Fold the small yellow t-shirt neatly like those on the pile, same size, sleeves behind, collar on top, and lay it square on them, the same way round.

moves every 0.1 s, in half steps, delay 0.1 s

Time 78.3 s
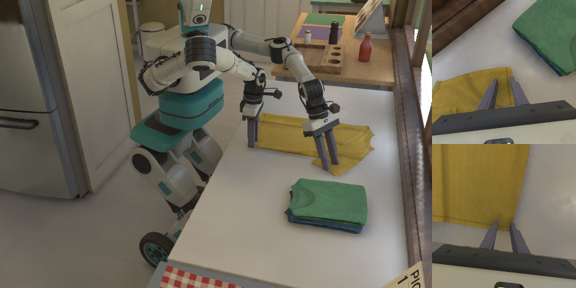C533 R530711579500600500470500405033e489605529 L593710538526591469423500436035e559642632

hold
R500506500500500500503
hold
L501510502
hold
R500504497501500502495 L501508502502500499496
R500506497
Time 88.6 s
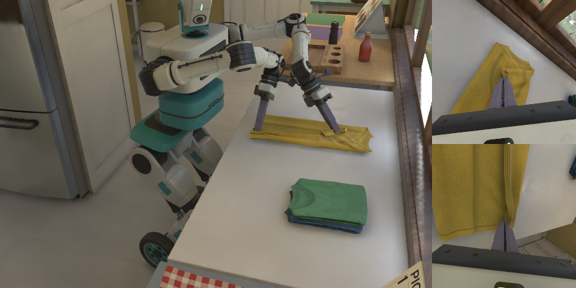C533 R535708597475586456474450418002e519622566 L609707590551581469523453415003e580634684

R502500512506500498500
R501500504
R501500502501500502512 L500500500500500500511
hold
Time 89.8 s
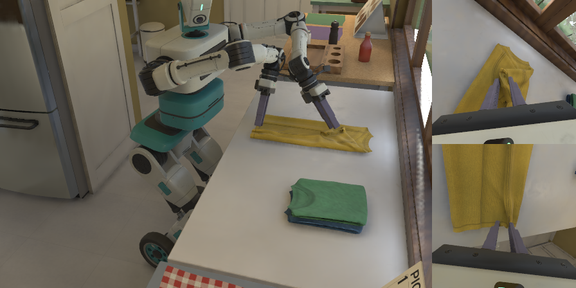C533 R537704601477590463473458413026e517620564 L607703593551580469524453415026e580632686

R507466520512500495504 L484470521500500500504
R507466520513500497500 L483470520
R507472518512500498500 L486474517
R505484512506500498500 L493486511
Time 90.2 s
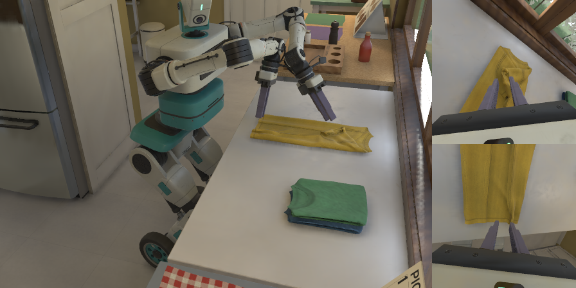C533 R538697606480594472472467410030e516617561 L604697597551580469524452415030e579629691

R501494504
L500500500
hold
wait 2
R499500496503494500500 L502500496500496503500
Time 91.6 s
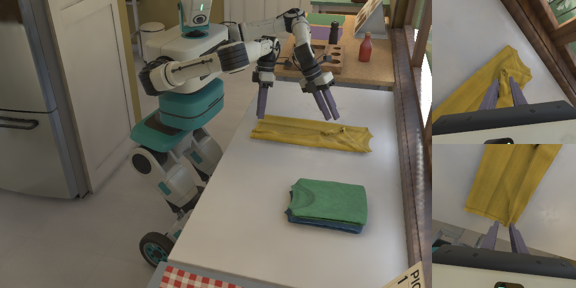C533 R538696601490597479506479402030e512616551 L605695593542588480555457429030e579629683

R498502488508470501500 L505500488496474514503
R498502488510470499500 L503500487496474514500
R500502487510472499500 L503500487496476517500
R499502490507472499500 L503502487496476517500
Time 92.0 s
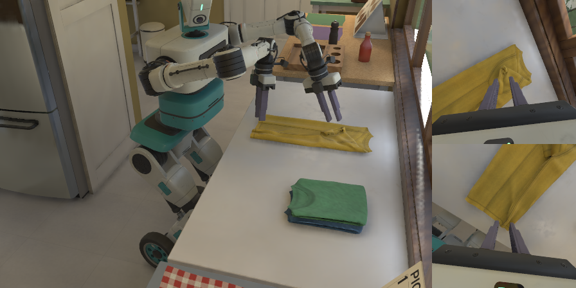C533 R538696599495599484529486405030e509618544 L606695590535592485573463443030e579629677

R498502491507470499500 L504502489496476514500
R499500490508470501500 L503500487496476514500
R499500490508470501500 L503500487496476514500
R499502490510470499500e484510474 L501502489497476515500
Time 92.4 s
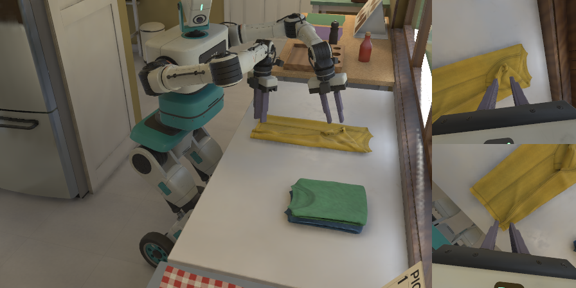C533 R538696596498599490550492414030e506621537 L607695588526596488586471459033e578631671

R499502493510470499500e484506477 L501500489497476515500
R499502493510470499500 L501500489496476514500
R499502493507472499500 L501502489496476514500
R498502491507472499500 L503502487496474514500
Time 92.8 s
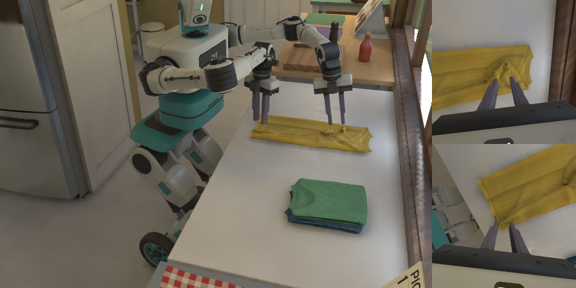C533 R538697595500600497569498428030e503623532 L607696585517598489595481477033e577632666

R498504491506472500500 L501500486493474514500
R499506490503474500500 L501502486491474511500
R501506492500474500500 L503506485489472509500
R499510490500474500500 L503510485488472507500
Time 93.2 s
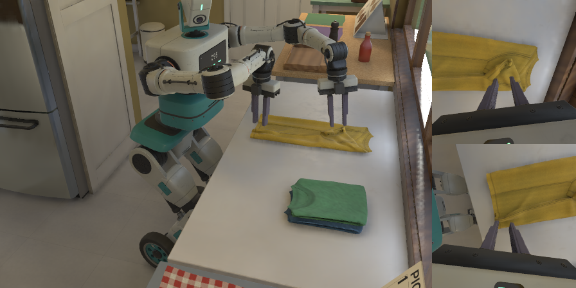C533 R537698593500600500583500444030e500626528 L607696582510599486599489498033e576634663

R499514490500474500497 L503514485488472507500
R499516493500474500497 L503518487489472509500e502506506
R499520496500476500500 L502520490489474509500
R500526497500480500500 L500522494491480505500
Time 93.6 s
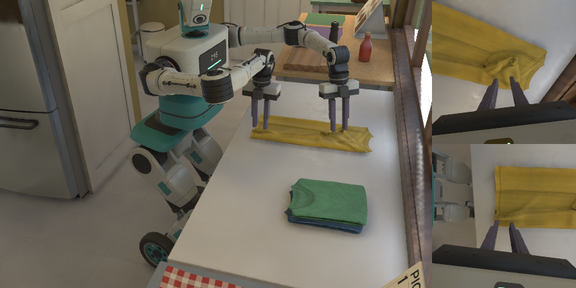C533 R537701591500600500592500462030e500629526 L608700579508598480598497521033e577636663

R500530500500486500500 L499528498493486504500
R500532500 L500528503497492503500
R500532503 L498526504
R501520502 L500514503
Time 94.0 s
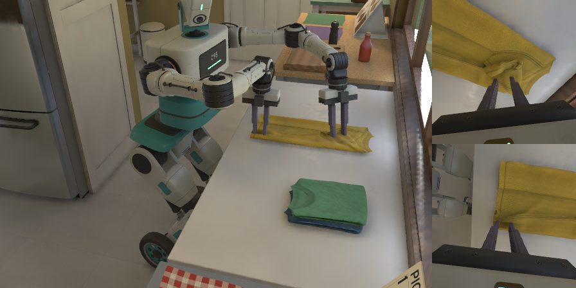C533 R537708591500600500595500470027e500633526 L608706579507597477595500530033e578639666

hold
R500500500 L500500500
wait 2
R501502502 L498500504
R501502504 L496500511
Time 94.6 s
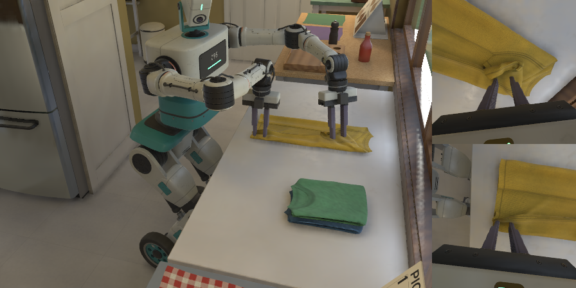C533 R537709591500600500595500470027e501634526 L608707579507597477595500530033e578640666

R501502507 L496500517
R502502509 L495500519
R504502507 L494500521
R504502507 L492500522
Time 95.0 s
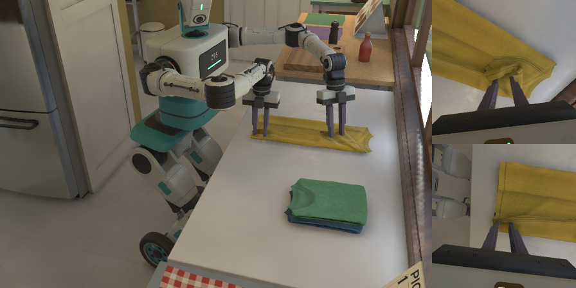C533 R538709592500600500595500470027e502635527 L607707582507597477595500530033e579639670

R503502510499498498500 L492500522
R503500510 L494500521
R502500509e504494505 L494502521
R502500509e504496505 L492502522
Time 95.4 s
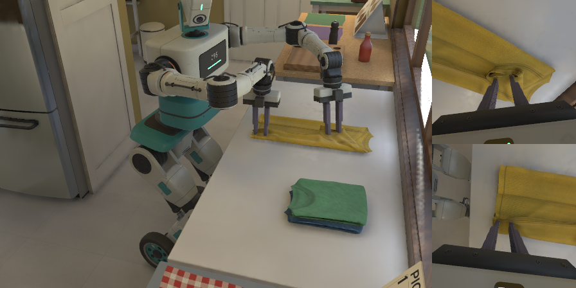C533 R539710594500600499596500471027e503635529 L605707587507597477595500530033e580639676

R503500510e506496508 L494500524
R505500512 L495500522
R503500510 L494502521
R503500510 L492502522
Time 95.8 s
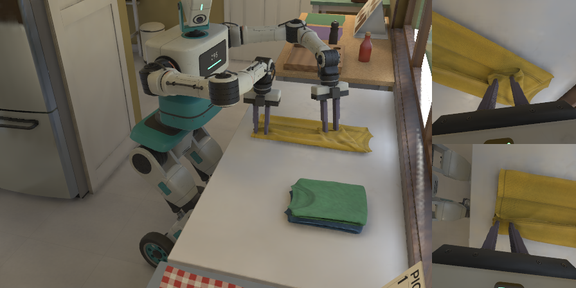C533 R539710597500600499596500471027e505634531 L604707592507597476595500530033e581639681

R505500512 L492502522
R503500510 L495502522
R502500509 L494502521
R504500507 L494500521
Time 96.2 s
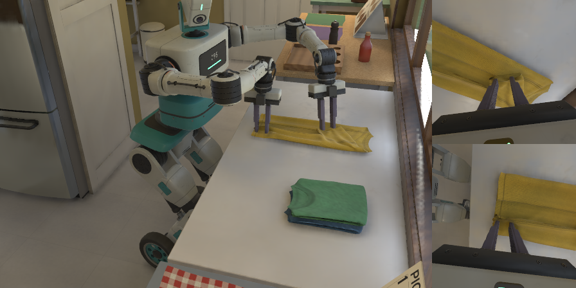C533 R540710599500600499596500471027e506634532 L602707597507597477595500530033e581639686

R504500507503500500500 L493498519500502500500
R502498506 L494498518500504500500
R502494506502500499500 L494494515497506500500
R502488506503500497500 L494488515497508500500
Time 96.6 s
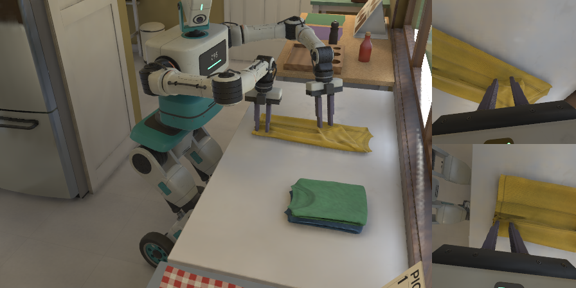C533 R540710600500600501596500470027e507634533 L601707601507597476596500528033e581639691

R501484504504500499500 L493484514497508500500
R501482504504500499500 L493482514498508501500
R501482504 L495482512500508500500
R500484503502500499500 L495482509499508498500
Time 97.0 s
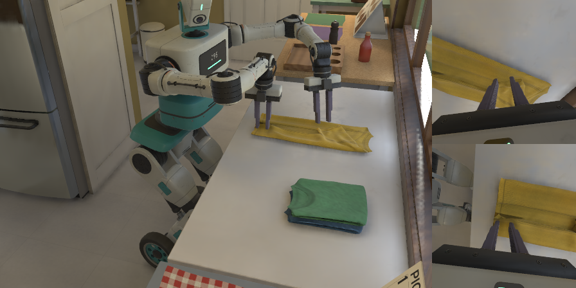C533 R541706602501600503596500471027e506633532 L599704604506596474597500523033e580638696

R501488502 L495486507
R500492500503500500500 L498492504498502501500
R500496500 L501496502
hold
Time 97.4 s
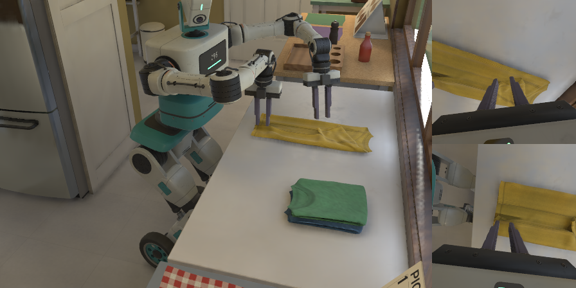C533 R541703602502600505596500471027e506632532 L598701606505596472598500519033e580637698

L500500500
R500500500
L496500501500502500500
R499500498 L485494507500506500500
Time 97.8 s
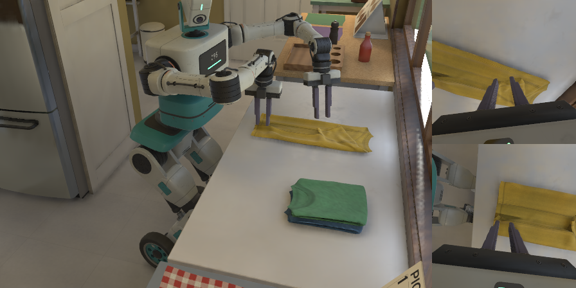C533 R541703602502600505596500471027e505632532 L598701606505596472598500519033e580637698

R498498494503502497504 L472488516500510503503
R498498491506502498500 L454484526498516504500
R497498490507502499507 L440482534498520504504
R495498491509502498500 L436486536500522506500
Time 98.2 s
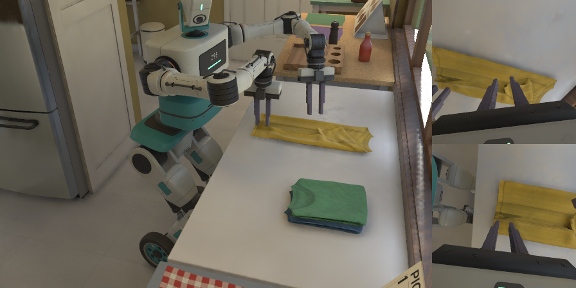C533 R541703601503600508595500469029e504633529 L590698610501596471600502509033e579637703

R495498491509500498500 L433490532500522506505e490496535
R496500493507500496500 L432494528498522504500e490498532
R496500493507502496504 L432498528498522504500e490502529
R498500491507502499500 L434504527498520501500e490504529
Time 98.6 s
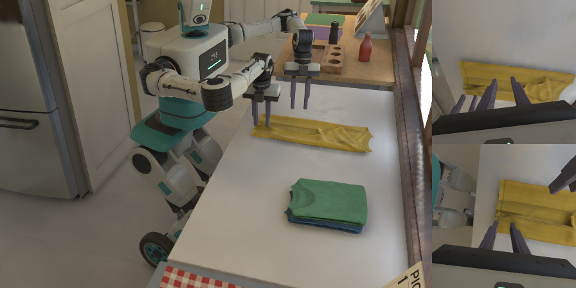C533 R540703599505599514595500469038e499635524 L575696617493595470600505492038e576637711

R499502493507502499500 L436510523496520498500e491508526
R498504494507502496500 L434518521496520498500e491506523
R496506495507502496503 L434522521497518497503
R496506495506502498500 L440524519497518497500
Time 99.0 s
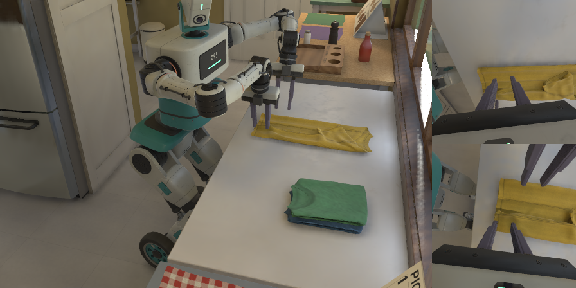C533 R539703597507598520594500467041e495637520 L560699622490595469597503477038e574638718

R499504496506502498500 L449524514496516498500
R499504498 L461520509497510500500
R499504498503500500500 L473514505499508498500
L487508503
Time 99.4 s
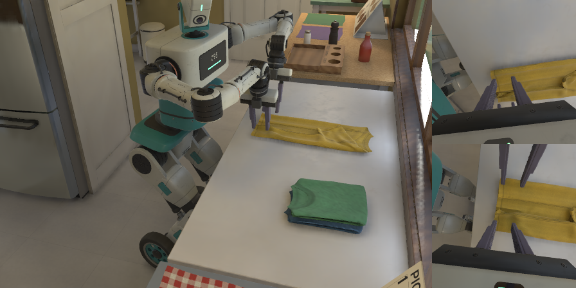C533 R539704597509597523594500466041e492639518 L550703625489594468594500467041e573640720

hold
hold
hold
R500504500 L500504500
R500512500 L500512500
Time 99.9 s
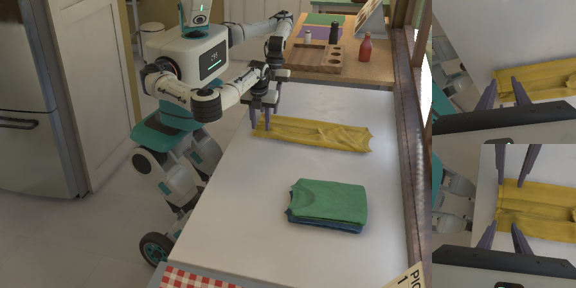C533 R539705596508597524594500466041e492640517 L549704625489594468594499466041e573641720

R500518500 L500516500
R500518500 L500516500
R500516500 L500510500
R500512500
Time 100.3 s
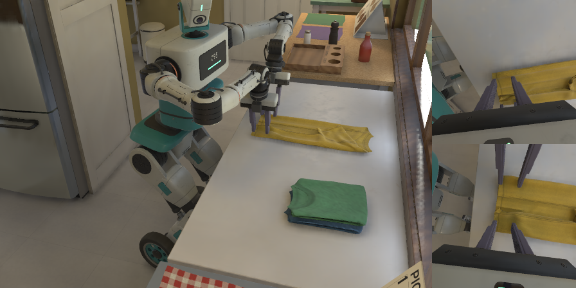C533 R539708596508597524594500466041e492641517 L549707625489594468594500466041e573642720

R500510500 L500502500
R500508500 L500504500
R500508500
R500508500 L500502500
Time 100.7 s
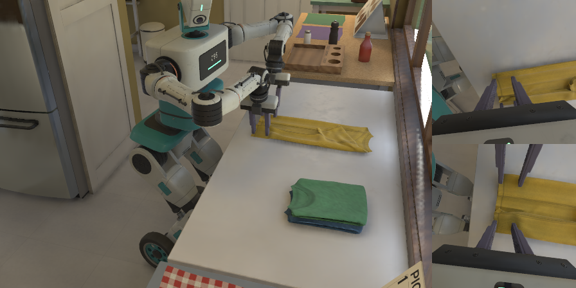C533 R539710596508597524594500466041e492643517 L549708625489594468594499466041e573643720

L500504500
R500508500
L500504500
L500504500
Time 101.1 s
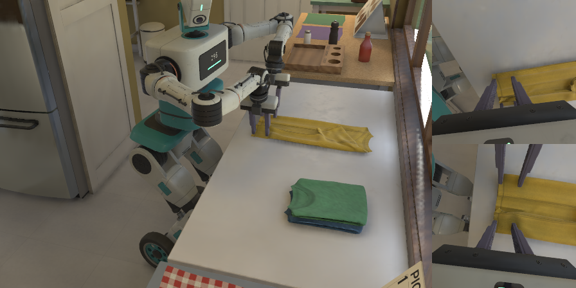C533 R539710596508597524594500466041e492643517 L549709625489594468594499466041e573643720

L500504500
L500504500
R500506500 L502504499
L502506499
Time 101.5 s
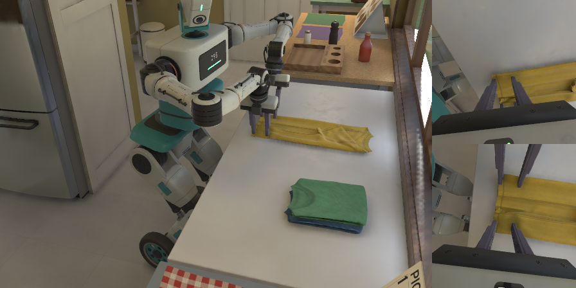C533 R539710596508597524594500466041e492643517 L549709625489594468594499466041e573643720

L501508502
R500508500 L501506502
L500506500
hold
R500506500500500500495 L501506502501500502495
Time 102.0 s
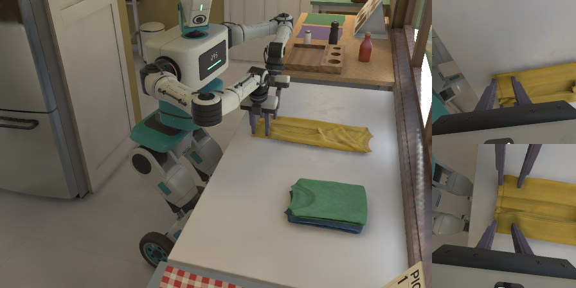C533 R539710596508597524594500466041e492643517 L549710625489594468594499466041e573644720

hold
R500508500
hold
hold
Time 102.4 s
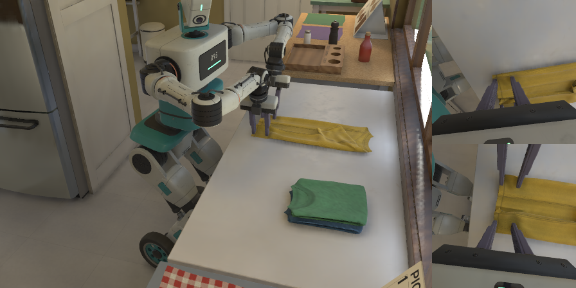C533 R539710597509597524594500466036e492643517 L549710625488594468594500466037e573644720

L500508500
R500506500500500500496 L500508500500500500496
hold
R499508498 L501506502
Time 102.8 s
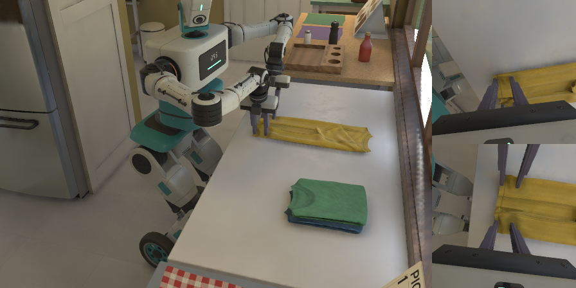C533 R539710597509597524594500466033e492643517 L549710625488594468594500466033e573644720

hold
R500508500500500500496 L501506502502500499495
hold
L500508500
hold
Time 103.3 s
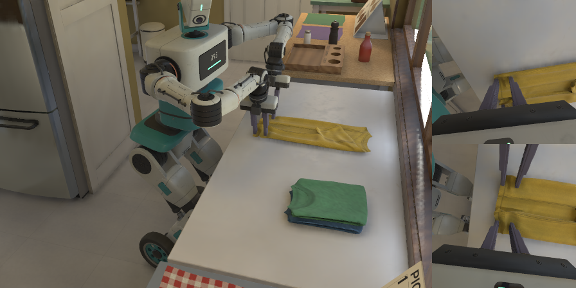C533 R539710597509597524594499466029e492643517 L549710625488594468594500466029e573644720

R499508498498500501495 L501506502500500500496
hold
hold
hold
R500508500501500502496 L500506500500498500495
